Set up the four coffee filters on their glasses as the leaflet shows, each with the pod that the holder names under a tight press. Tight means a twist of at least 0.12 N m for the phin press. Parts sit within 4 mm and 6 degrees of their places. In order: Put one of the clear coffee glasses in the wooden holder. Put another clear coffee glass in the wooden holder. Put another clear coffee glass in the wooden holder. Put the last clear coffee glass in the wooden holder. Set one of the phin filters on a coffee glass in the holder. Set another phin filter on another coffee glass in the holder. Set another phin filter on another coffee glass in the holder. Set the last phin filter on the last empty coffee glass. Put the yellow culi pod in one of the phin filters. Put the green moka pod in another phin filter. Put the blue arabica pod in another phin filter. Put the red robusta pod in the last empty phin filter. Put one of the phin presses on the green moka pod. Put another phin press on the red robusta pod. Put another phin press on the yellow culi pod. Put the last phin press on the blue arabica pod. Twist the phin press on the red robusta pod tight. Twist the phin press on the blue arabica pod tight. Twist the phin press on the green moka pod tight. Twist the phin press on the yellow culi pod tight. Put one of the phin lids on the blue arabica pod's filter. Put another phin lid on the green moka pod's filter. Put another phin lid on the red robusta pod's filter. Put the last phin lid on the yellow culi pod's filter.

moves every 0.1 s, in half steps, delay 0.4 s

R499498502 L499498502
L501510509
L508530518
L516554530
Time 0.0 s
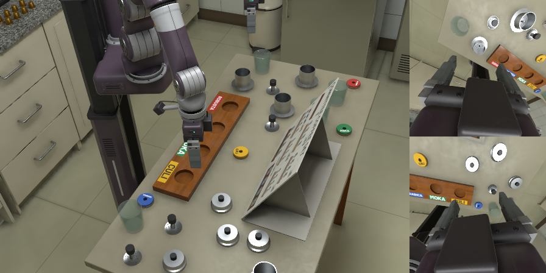C542 R481724483500600500495500400094e459617527 L529719639501600500495500400094e479613651

R498498504 L522574542
L526586548
L527588550
L525588549
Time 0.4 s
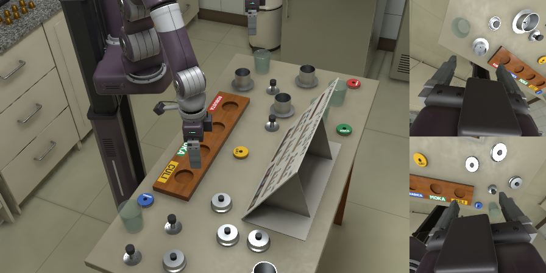C542 R481724483500600500495500400094e459617527 L531725643500600500495500400094e484617651

L525588549
L522576542
L517560533
L509536521
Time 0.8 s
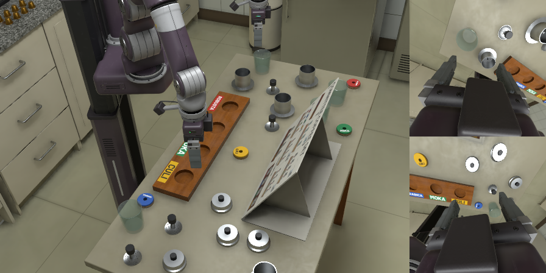C542 R481724484500600500495500400094e459617527 L537745653499600500495500400094e499628655

hold
L499500502
L499498502500500500500
hold
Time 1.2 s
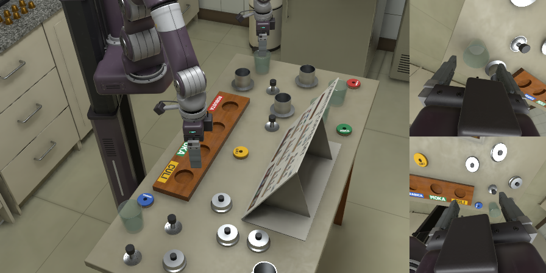C542 R482724484500600500495500400094e459617527 L541758659500600500495500400094e507639659

hold
hold
hold
hold
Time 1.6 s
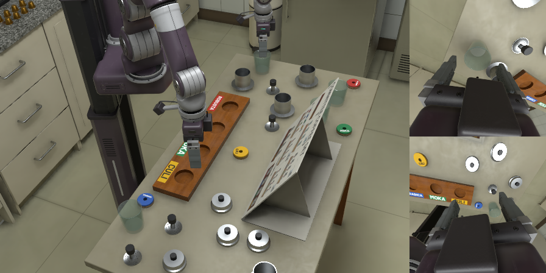C542 R481724484500600500495500400094e459617527 L541758660500600500495500400094e508639659

hold
L497498501
L497498503
hold
L497498501
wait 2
L499514502
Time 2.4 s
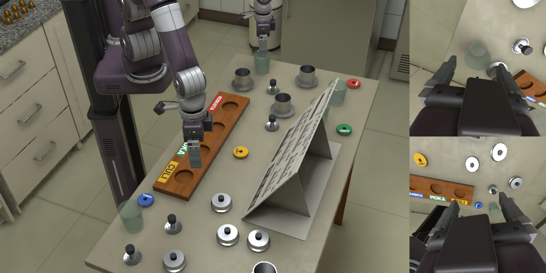C542 R481724484500600500495500400094e459617527 L541758660500600500495500400094e507639659

L502536501
L502556501
L499570502
L497564501
L497548501
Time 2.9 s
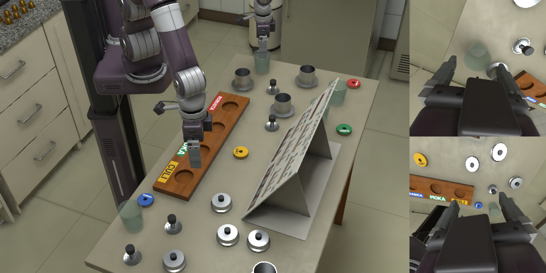C542 R481724484500600500495500400094e459617527 L541762660500600500495500400094e509642659

L497528501
hold
hold
hold
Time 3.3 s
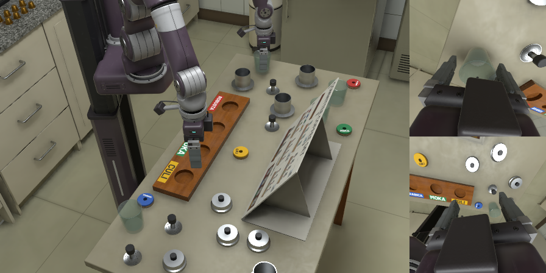C542 R482724484500600500495500400094e459617527 L541775660499600500495500400094e515653659

L499498502500500500464
hold
hold
hold
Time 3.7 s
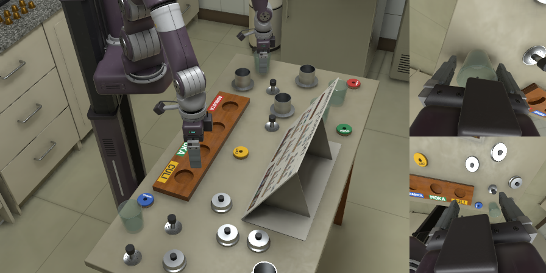C542 R481724484500600500495500400094e459617527 L541777660500600500495500400094e515654659

hold
L497486501
L497464501
L493438491
L488416478
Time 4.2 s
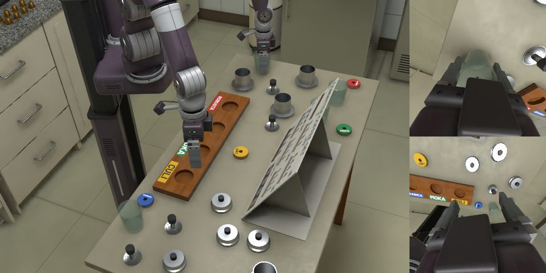C542 R481724484500600500495500400094e459617527 L541777660500600500495500400071e515654659

L476416458
L468428437
L461450421
L458468413
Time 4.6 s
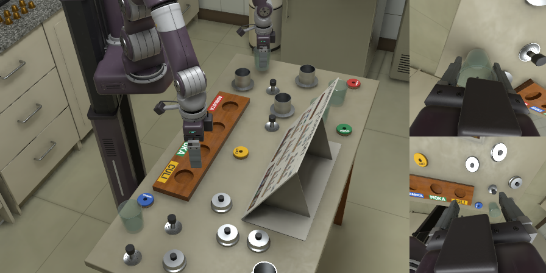C542 R482724484500600500495500400094e459617527 L540767658500600500495500400071e510644657

L456482408
L455490405
L454496407
L454500407
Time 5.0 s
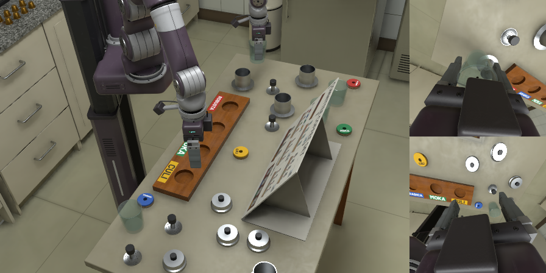C542 R481724484500600500495500400094e459617527 L534754644500600501495501400071e501633647

L454506407
L454512407
L458528413
L463546422
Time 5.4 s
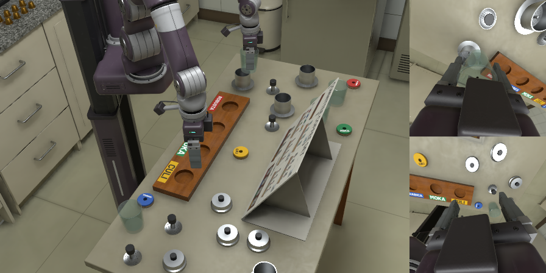C542 R481724483500600500495500400094e459617527 L524752623500600501495501400071e495632634

L474554444498500499500
L484554472
L491538490
L496516498
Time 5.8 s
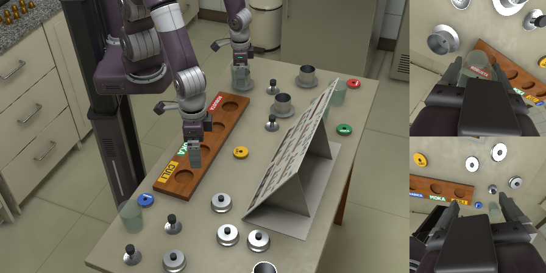C542 R481724483500600500495500400094e459617527 L515757604500600501495501400071e492638620

hold
hold
hold
L483500499499500497500
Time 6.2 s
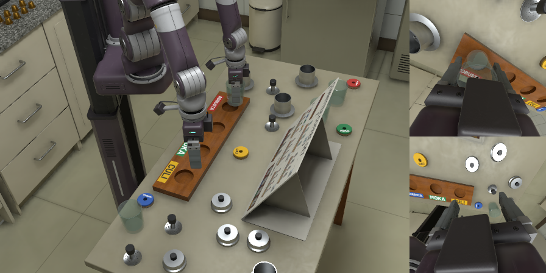C542 R481724483500600500495500400094e459617527 L512767598500600500495500400071e493644615

L470506498499500493500
L472512499
L481516499499500497500
L491518501
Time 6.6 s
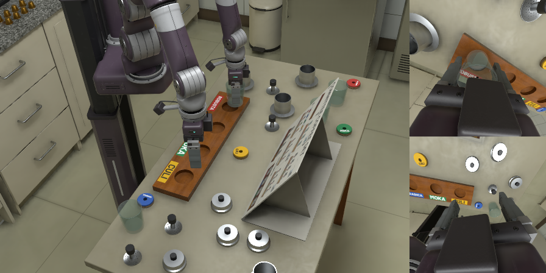C542 R481724483500600500495500400094e459617527 L512767598500600500495500400071e492644615

L497518501
L499516502
L498514504
L499508502
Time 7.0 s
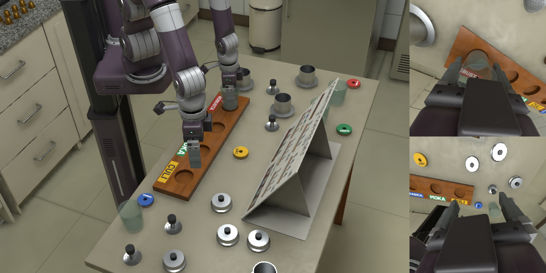C542 R481724483500600500495500400094e459617527 L507770597504600499495500400071e490647612

L499502502501500498517
hold
hold
hold
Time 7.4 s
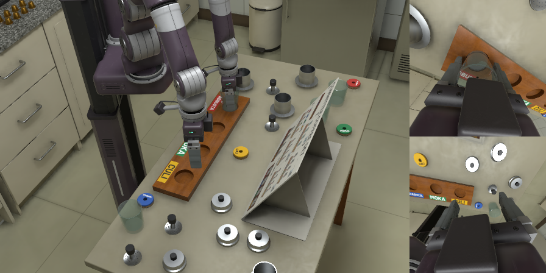C542 R481724483500600500495500400094e459617527 L507774597504600499495499400071e491649611

L497494501
L497476503
L498452504
L501424507
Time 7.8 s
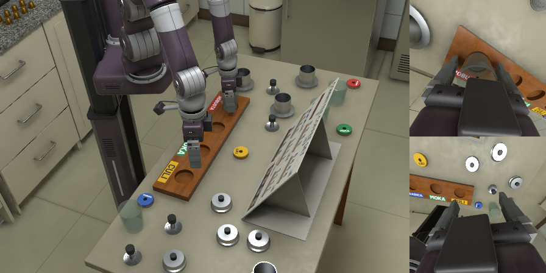C542 R481724483500600500495500400094e459617527 L507774597504600500495500400088e491650611

L507412514500500500506
L526430541
L549460570501500503500
L559482587
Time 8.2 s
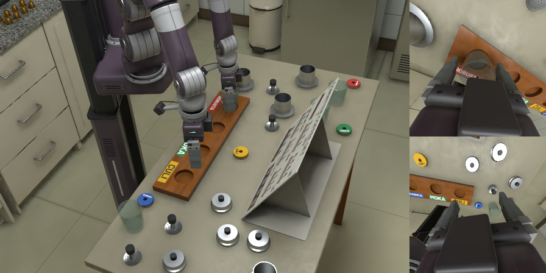C542 R481724483500600500495500400094e459617527 L507767597505600500495500400088e488641615

L565494590
L563500589502500501500
L562502591
L562502591502500501500
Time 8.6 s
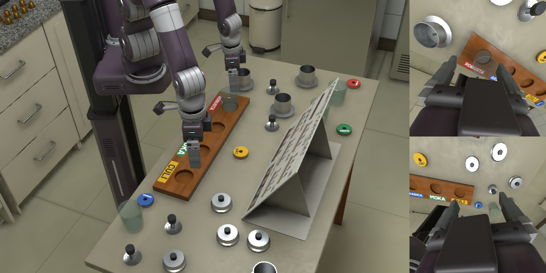C542 R481724483500600500495500400094e459617527 L515755607504600499495499400094e491633626

L562504591
L564504591500498500500
L564504591
L564504591502500501500
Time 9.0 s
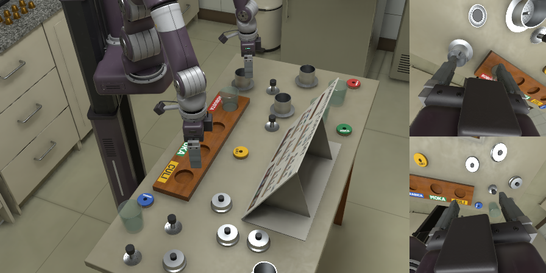C542 R481724483500600500495500400094e459617527 L529755626503600499495499400094e500634639

L562504591
L562502591
L563504593
L563504593502500501500
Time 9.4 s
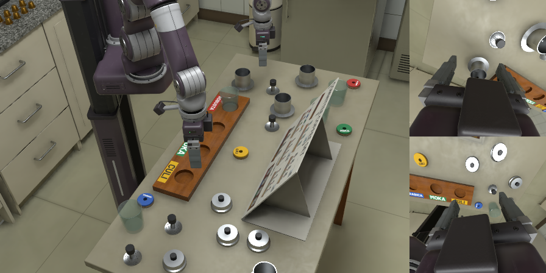C542 R481724484500600500495500400094e459617527 L543756645501600499495499400094e507639652

L564504591
L564504591
L561504588
L550504573
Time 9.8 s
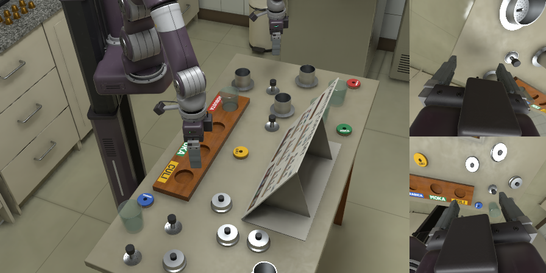C542 R481724484500600500495500400094e459617527 L556757664500600499495499400094e513646663

L536502554
L518500529
L504500510
hold
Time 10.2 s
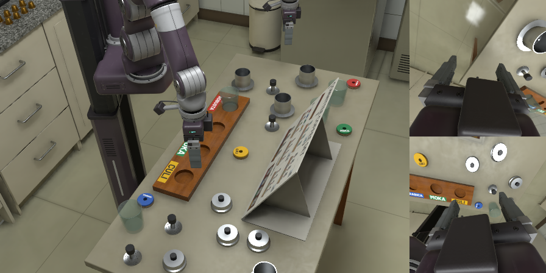C542 R481724484500600500495500400094e459617527 L570757682499600499495499400094e518656673

hold
hold
B500500499
B501502493
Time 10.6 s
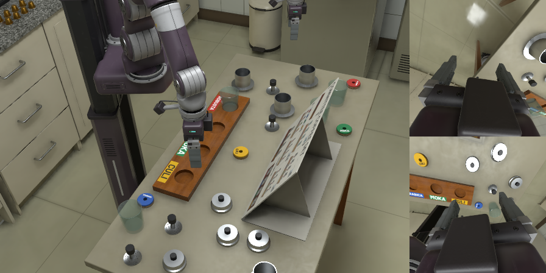C542 R481724484500600500495500400094e459617527 L574758687500600500495500400094e519659675

B502504482
B504507469
B505510456
B506513445
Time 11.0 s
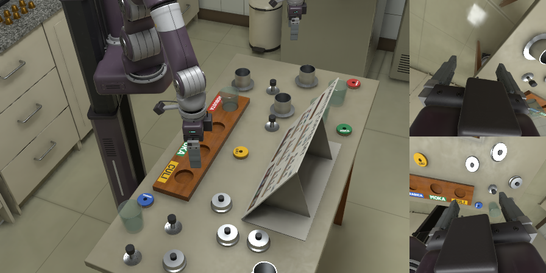C542 R480724483500600500494500400094e459617527 L574758686500600500494500400094e519659674

B507515437
B509516430
B510517425
B510517424
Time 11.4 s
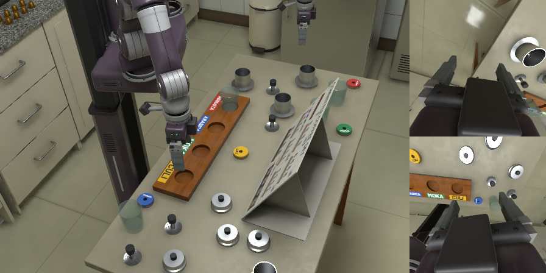C542 R467724482500600500482500402094e450617527 L585758671500600500482500402094e528659666

B509517425
B508516428
B508515433
B507513442
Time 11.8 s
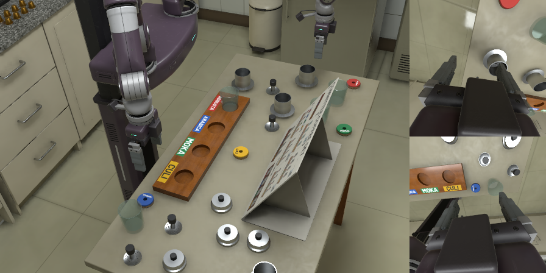C542 R442724483500600500461500408094e436617531 L599758643500600500461500408094e543659650

B506511452
B504508463
B503506476
B501503489
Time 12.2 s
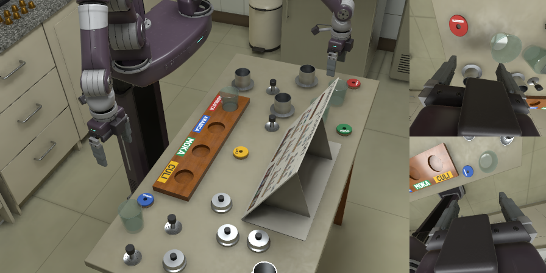C542 R420724489500600500444500417094e424617537 L605758615500600500444500417094e552659633

hold
hold
hold
hold
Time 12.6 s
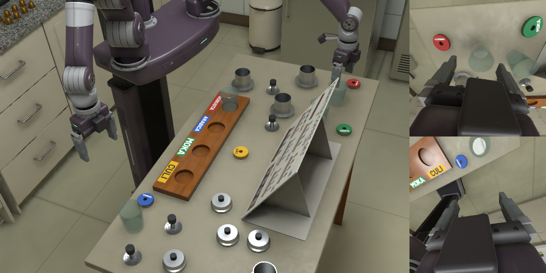C542 R413724493500600500437500422094e420617541 L607758603500600500437500422094e555659625

hold
hold
hold
R508516490 L489510500
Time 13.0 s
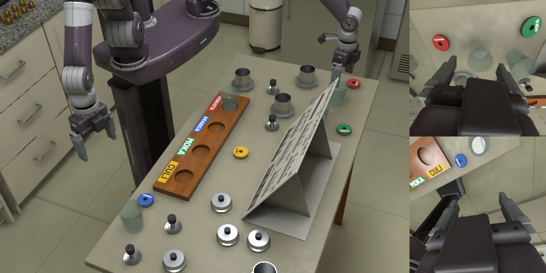C542 R412724493500600500437500422094e420617541 L606758603500600500437500422094e554659625

R518536477 L484526498
R531556463 L488546497
R539570453 L494560498
R543578449 L498558499
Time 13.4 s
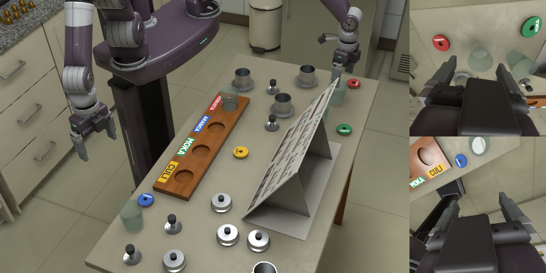C542 R413725492500600500437500422094e420618539 L606759603500600500437500422094e554659625

R542578450 L499550502
R542578450 L498538504
R540574452 L499526502
R534562460 L499512502
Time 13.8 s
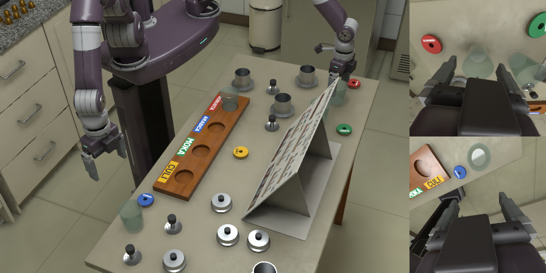C542 R421740482500600501437501422094e423629526 L604770602500600500437500422094e556667624

R525544471 L499502502
R512522486
hold
hold
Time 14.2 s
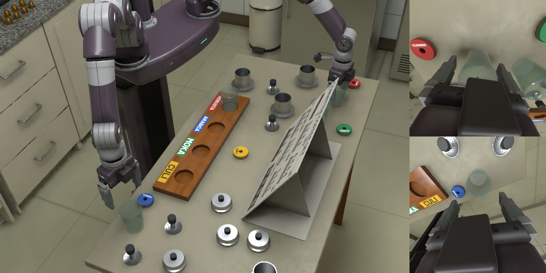C542 R429755472500600501437501422094e428644514 L604777602500600500437500422094e557672624

L499498502500500500464
hold
hold
hold
